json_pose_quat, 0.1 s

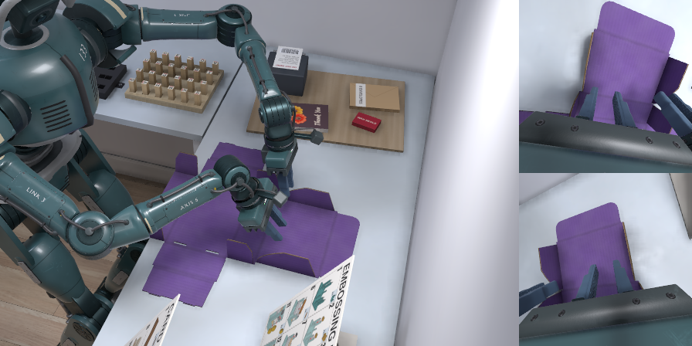R 606 46 85, 44 23 -87, 17 -97 -17, 28. L 571 169 90, 23 -8 -97, 17 -98 12, 28. Base. Camera 942 -793 1170, -30 64 -71, 90 44 2
{"right": {"position": [0.606, 0.046, 0.085], "rotation": [0.104, -0.964, -0.065, -0.236], "gripper": 0.028}, "left": {"position": [0.571, 0.169, 0.090], "rotation": [0.053, 0.989, 0.089, 0.109], "gripper": 0.028}, "base": [0.000, 0.000, 0.000]}

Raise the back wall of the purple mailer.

{"right": {"position": [0.569, 0.040, 0.093], "rotation": [0.093, -0.948, -0.064, -0.299]}, "left": {"position": [0.526, 0.188, 0.101], "rotation": [0.016, 0.995, 0.085, 0.038]}}
